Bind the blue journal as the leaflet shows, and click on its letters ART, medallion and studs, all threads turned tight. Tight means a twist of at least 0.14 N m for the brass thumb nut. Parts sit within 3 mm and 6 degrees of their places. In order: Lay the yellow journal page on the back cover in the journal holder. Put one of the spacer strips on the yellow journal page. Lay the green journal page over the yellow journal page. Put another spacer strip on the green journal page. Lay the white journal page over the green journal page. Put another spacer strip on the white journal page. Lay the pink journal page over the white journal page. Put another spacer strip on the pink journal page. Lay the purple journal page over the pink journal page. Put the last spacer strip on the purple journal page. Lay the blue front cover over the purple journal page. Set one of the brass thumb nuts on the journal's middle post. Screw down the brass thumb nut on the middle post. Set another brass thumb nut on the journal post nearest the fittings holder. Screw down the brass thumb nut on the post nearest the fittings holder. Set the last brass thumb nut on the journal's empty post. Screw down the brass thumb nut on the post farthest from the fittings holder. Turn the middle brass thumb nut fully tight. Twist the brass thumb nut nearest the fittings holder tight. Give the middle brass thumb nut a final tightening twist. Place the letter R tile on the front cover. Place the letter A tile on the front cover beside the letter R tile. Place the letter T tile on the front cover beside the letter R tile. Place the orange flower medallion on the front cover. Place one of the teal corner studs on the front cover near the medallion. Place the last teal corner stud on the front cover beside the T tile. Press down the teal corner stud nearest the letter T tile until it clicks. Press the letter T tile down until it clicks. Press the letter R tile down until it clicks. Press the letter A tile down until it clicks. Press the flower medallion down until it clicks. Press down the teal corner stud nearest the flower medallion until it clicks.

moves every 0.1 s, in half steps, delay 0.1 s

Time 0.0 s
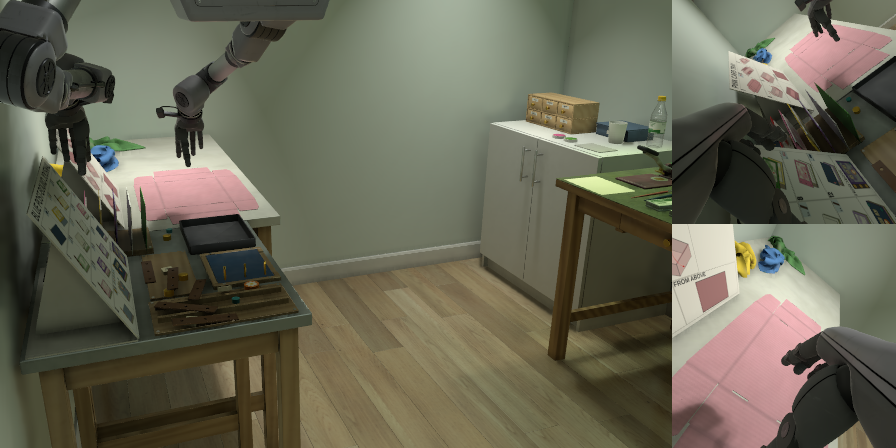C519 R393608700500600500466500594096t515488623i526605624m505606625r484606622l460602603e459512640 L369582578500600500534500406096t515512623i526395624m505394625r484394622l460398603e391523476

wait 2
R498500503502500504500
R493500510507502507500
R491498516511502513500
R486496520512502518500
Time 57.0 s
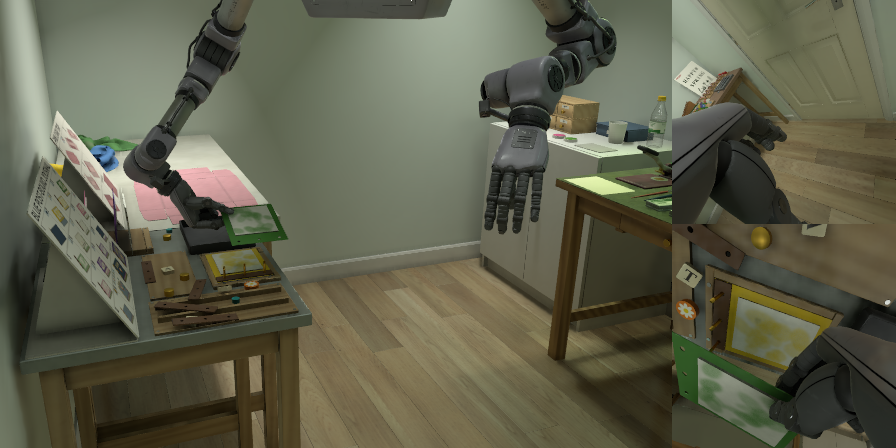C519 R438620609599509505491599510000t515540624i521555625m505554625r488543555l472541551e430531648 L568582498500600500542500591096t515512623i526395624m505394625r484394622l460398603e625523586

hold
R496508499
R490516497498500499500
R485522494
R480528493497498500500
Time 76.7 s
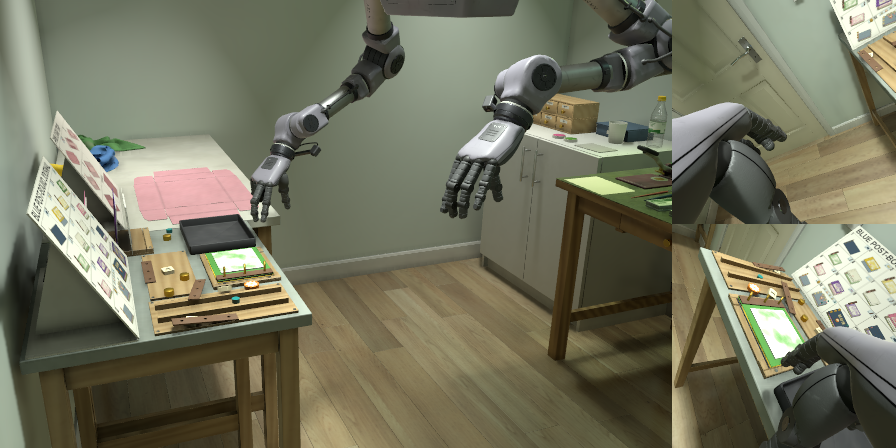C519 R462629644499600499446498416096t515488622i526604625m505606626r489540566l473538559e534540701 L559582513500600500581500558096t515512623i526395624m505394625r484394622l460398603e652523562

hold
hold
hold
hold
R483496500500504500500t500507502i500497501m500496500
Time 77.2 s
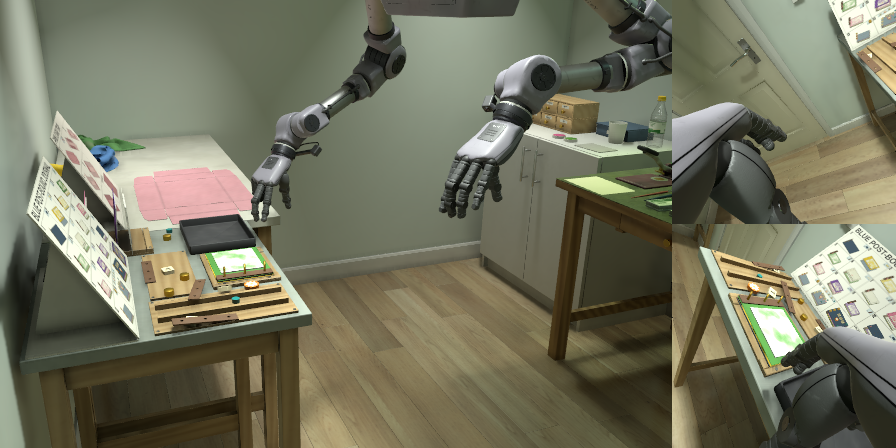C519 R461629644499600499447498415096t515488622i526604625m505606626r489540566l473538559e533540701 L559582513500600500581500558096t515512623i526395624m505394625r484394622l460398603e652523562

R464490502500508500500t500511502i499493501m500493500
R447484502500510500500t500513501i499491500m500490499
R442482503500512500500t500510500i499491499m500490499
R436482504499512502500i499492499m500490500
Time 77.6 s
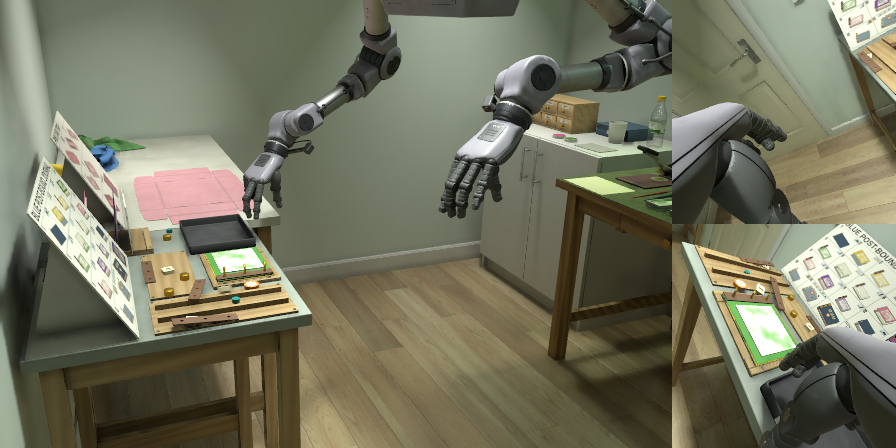C519 R453627644499600499442498419082t515499624i525595626m505597625r489540566l473538559e527540701 L559582513500600500581500558096t515512623i526395624m505394625r484394622l460398603e652523562

R435482505499514502500i499491500m500490501
R436482504499514502500t500487498i499490500m500489500
R437482502500512500500i499489500m500489500
R436482504502512501500i499489500m500489500
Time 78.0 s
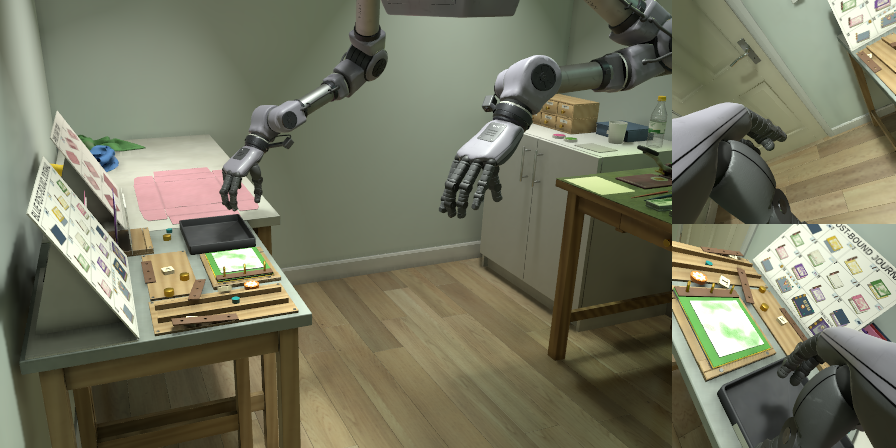C519 R439623645498600498434497425072t515497625i524583625m505584625r489540566l473538559e517541701 L559582513500600500581500558096t515512623i526395624m505394625r484394622l460398603e652523562

R433480504500514503500i499489500m500489500
R436480504499514502500i499489500m500489500
R436482504500514500500i499490500m500489500
R434482502500514500500i500495500
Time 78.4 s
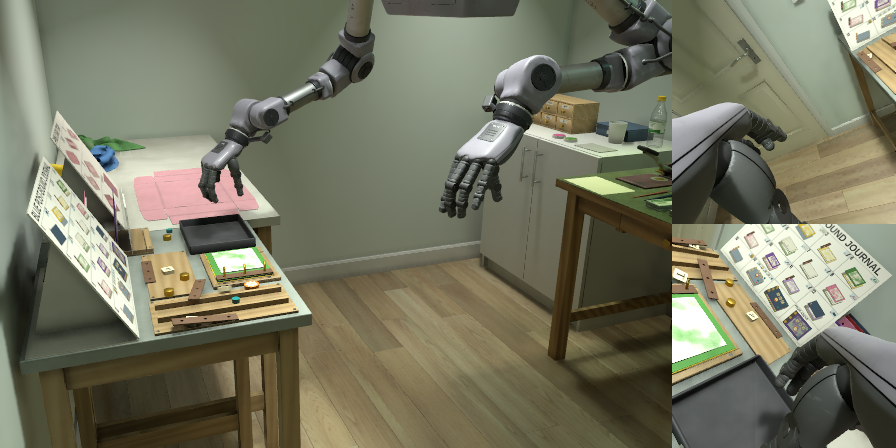C519 R423618646498600498426497433061t515491624i522567626m505568625r489540566l473538559e508542699 L559582513500600500581500558096t515512623i526395624m505394625r484394622l460398603e652523562

R434482502499514502500i500495500m500495500
R436482504500514503500t500503501i500498500m500499500
R436480504500512503500t500509502i500497499m500498499r500500498l500500499
R434480502500512500500t500503500i500499500m500498500r500500501l500500501
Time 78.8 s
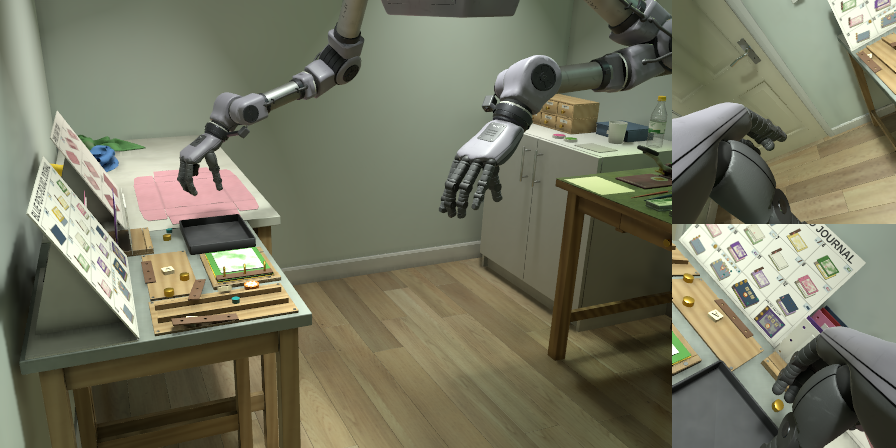C519 R410615647497600498420496440056t515493625i522563625m505564625r489540566l473538559e499543696 L559582513500600500581500558096t515512623i526395624m505394625r484394622l460398603e652523562

R436482504500514500500t500504499i500499500r500500501l500500501
R437482502499514502500t500505499r500500501
R439482503500514503500t500508500
R436480504502514501500t500510500l500500499
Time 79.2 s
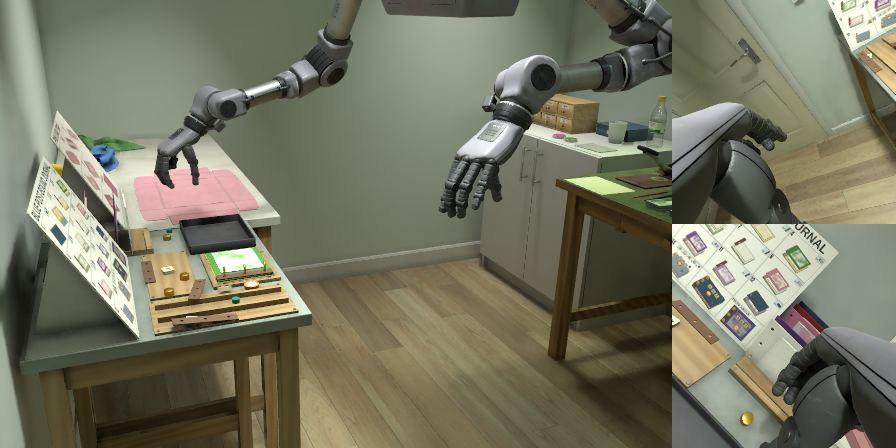C519 R394610647496600498414495450045t515502625i522562625m505562625r489540566l473538560e490544690 L559582513500600500581500558096t515512623i526395624m505394625r484394622l460398603e652523562

R434482502500512500500t500511500
R434482502499512502500t500511500
R434480502500514503500t500511500
R436480504502514501500t500511500
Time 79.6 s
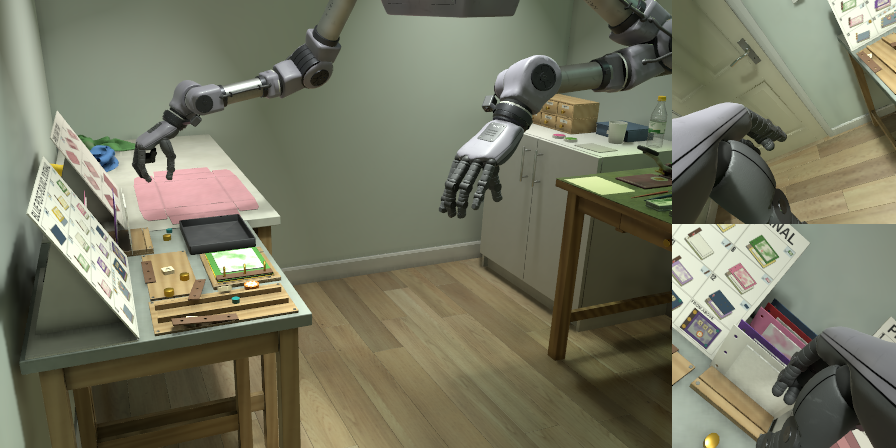C519 R380606648496600498409495459031t515515625i522562625m505562625r489540566l473538559e481543683 L559582513500600500581500558096t515512623i526395624m505394625r484394622l460398603e652523562

R439482503500514500500t500511500
R454486502499510502500t500511500
R473492500t500507500
R490498500502502501500t500506500
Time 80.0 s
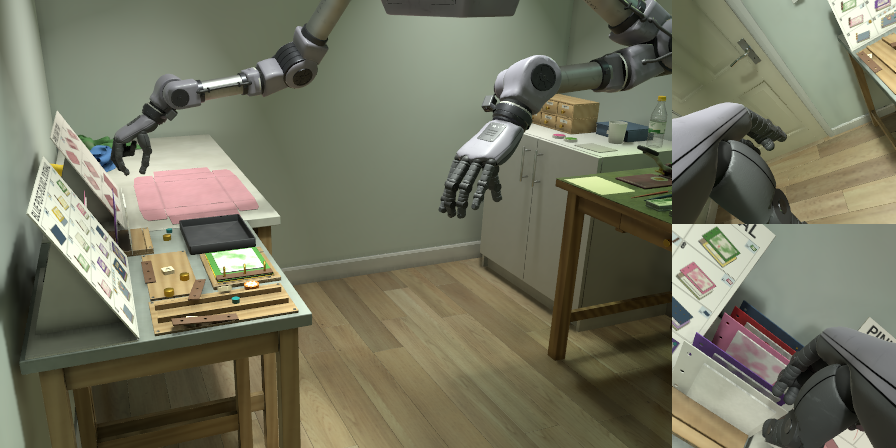C519 R370603649495600498406495465019t515528625i522562625m505562625r489540566l473538559e473542676 L559582513500600500581500558096t515512623i526395624m505394625r484394622l460398603e652523562

R497500500t500504499i500498500m500498499r500500499
Rt500502500i500500501m500499500r500500499
Rt500501500i500501500m500501500r500500501
Ri500501500m500501500r500500501
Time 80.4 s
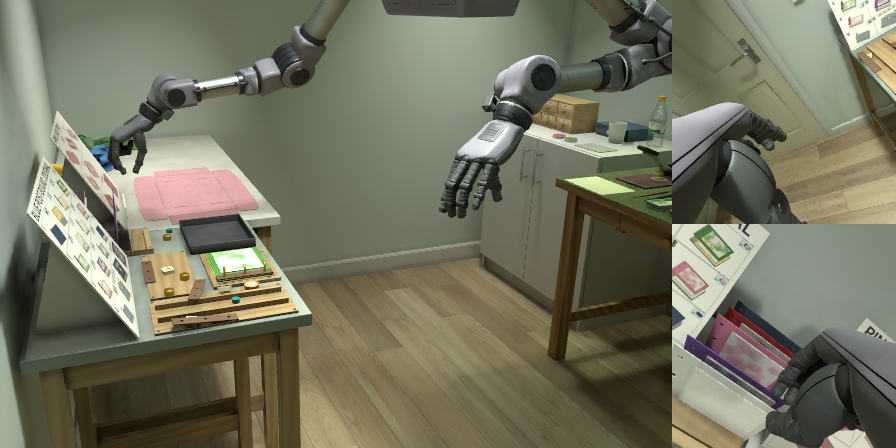C519 R370603649495600498406495466015t515532625i522562626m505562625r489540566l473538559e473542676 L559582513500600500581500558096t515512623i526395624m505394625r484394622l460398603e652523562

hold
R500500497
hold
hold
hold
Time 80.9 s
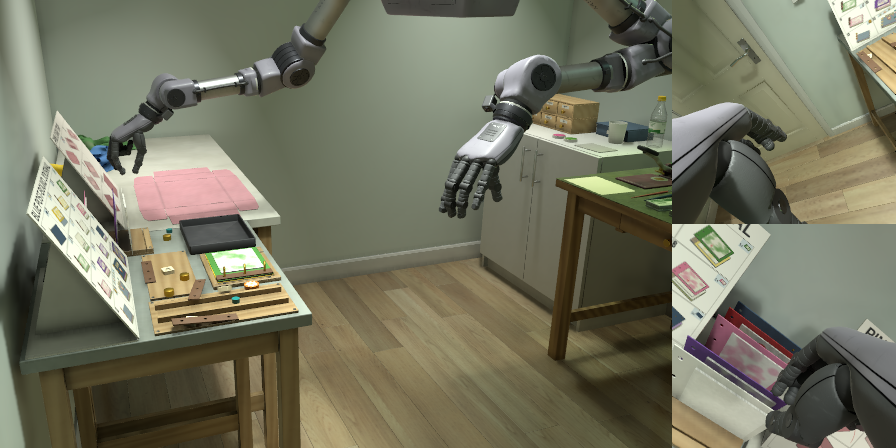C519 R370603648495600498406495466015t515532625i522562626m505562625r489540566l473538559e473542675 L559582513500600500581500558096t515512623i526395624m505394625r484394622l460398603e652523562

R488522496502500494500
R477542494503500490500
R477548491503500490500
R485544494503500492500
